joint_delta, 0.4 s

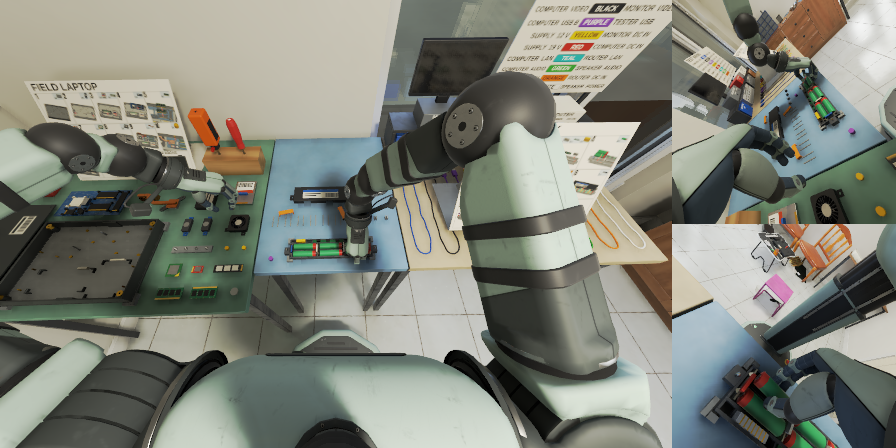R joints 126 -9 22 100 4 -49 -157, 392 -63 30, 21 -1 -98, -98 5 -21, 14, tips 12 25 105, 20 51 106, 5 52 105, -8 36 47. L joints 146 63 32 108 40 -37 -107, 447 277 165, 0 -1 -100, -34 94 -1, 22, tips 13 -22 104, 20 -57 105, 5 -57 105, -8 -34 55. Torso joints 689. Base. Head 0 58. Camera 123 2 608, 53 0 -85, 0 -100 0

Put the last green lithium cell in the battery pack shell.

R499500499500500501499503t500499500i500502500m500502500r500500500 L500500500500500500500501t500500500m500500500r500500500 B500500500
